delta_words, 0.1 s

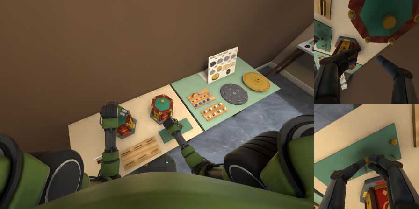R 140 957 275, -8 100 0, -99 -8 -12, 5, tips 0 -11 145, 12 12 146, -12 10 146. L -243 724 368, 26 91 33, -80 0 60, 46, tips 0 32 146, 12 -31 146, -12 -31 147. Base. Head -3 60. Camera 1823, 0 87 50, 100 0 0

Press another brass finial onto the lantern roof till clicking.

R left 2 up 65 away 17 ccw 2 close 5t500507497i500493498m500495498 L right 0 open 1t500500500i500500500m500499500 B500500500
